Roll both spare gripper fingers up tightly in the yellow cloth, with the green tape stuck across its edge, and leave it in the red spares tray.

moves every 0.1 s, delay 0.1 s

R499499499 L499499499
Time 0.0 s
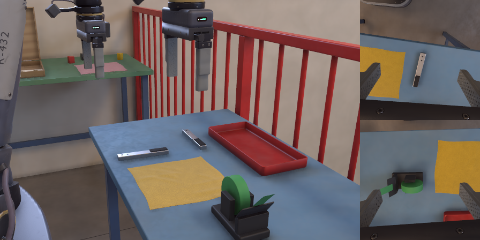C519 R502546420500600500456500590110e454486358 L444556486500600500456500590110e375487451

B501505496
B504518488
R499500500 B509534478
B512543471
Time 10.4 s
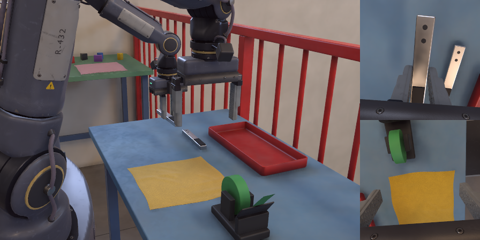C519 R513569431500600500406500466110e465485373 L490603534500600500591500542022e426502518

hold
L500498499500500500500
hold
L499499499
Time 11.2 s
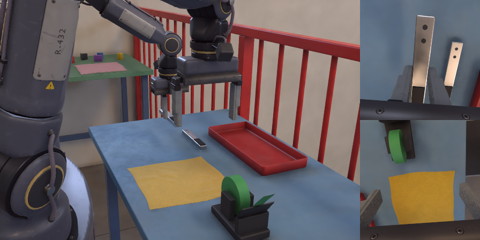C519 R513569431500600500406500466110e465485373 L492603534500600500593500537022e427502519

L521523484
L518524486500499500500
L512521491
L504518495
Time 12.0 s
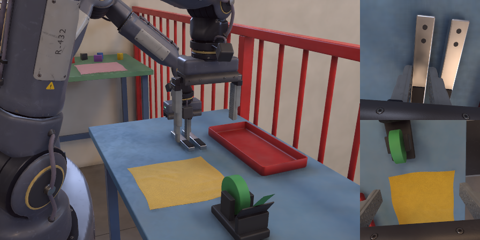C519 R513569431500600500406500466110e465485373 L501620527500600500592500538022e441511521

hold
hold
L500498499500500500540
L501489500500500500540
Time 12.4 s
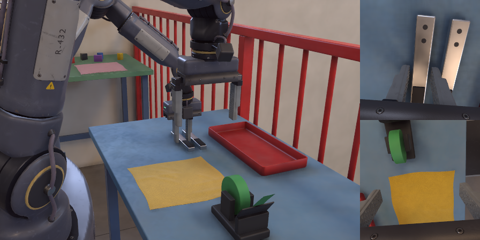C519 R513569430500600500406500466110e465485373 L501620527500600500592500538030e441511521

L503481501500500500540
L509482503500500500540
L514490505500500500540
L511497504500500500533
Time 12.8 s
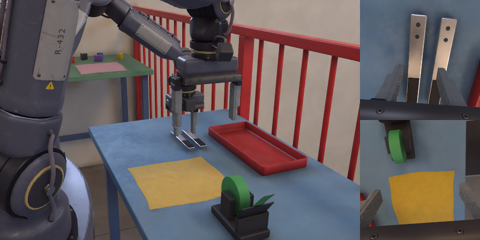C519 R513569430500600500406500466110e465485373 L504614528500600500592500538055e440510521

hold
L499499499
hold
hold
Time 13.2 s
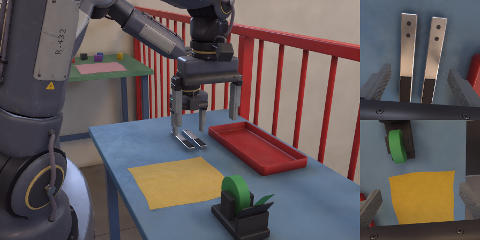C519 R513569430500600500406500466110e465485373 L506614529500600500592500538081e441511521

hold
L501499493
L503499487
L503499489
L501500495
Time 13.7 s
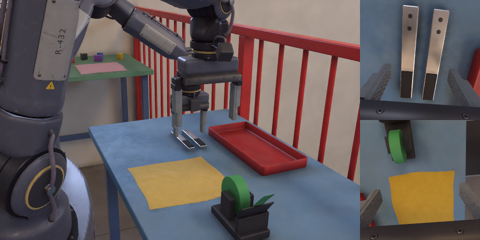C519 R513569431500600500406500466110e465485373 L507614526500600500592500538081e442511520

L499506500
L499512500
L499515500e505510506
L500513499
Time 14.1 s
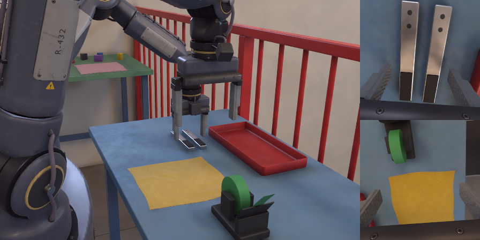C519 R513569431500600500406500466110e465485373 L507617526500600500592500538081e443512520

L499507499
hold
hold
L500499499
